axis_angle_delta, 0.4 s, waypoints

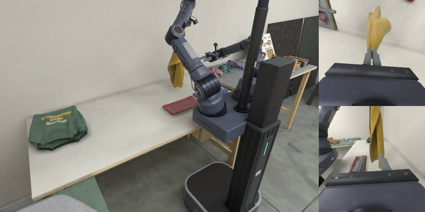R 552 -228 1088, 1 100 -8, 100 -1 0, 43. L 566 -1 1302, 40 -2 -92, -14 99 -8, 5. Base. Camera -626 918 1589, 74 -45 -50, -53 -85 -3

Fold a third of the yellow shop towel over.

right position: 0.0 0.6 -0.2; rotation: 0.04 0.07 1.00 1.3
left position: -0.1 0.2 0.0; rotation: 0.56 -0.18 -0.81 9.0; gripper: 0.4
